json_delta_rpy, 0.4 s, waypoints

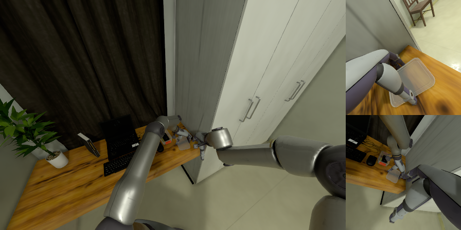R 492 80 240, 0 0 -100, 83 56 0, 106, tips 16 -12 136, 28 115 137, 6 116 138, -18 116 134. L 677 234 15, 0 -1 -100, -62 79 0, 94, tips 17 8 137, 27 -102 138, 6 -103 138, -16 -102 133. Camera 49 37 803, 72 34 -61, 43 -90 0

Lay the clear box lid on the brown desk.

{"left": {"position": {"x": -0.1, "y": 0.0, "z": -0.1}, "rotation": {"roll": 0.0, "pitch": 0.1, "yaw": 0.0}, "grip": 0.92, "thumb": {"thumb_x": -0.1, "thumb_y": 1.1, "thumb_z": 0.0}, "index": {"index_x": 0.0, "index_y": -2.4, "index_z": -0.1}, "middle": {"middle_x": 0.0, "middle_y": -2.3, "middle_z": 0.0}, "ring": {"ring_x": 0.0, "ring_y": -2.3, "ring_z": 0.0}}}
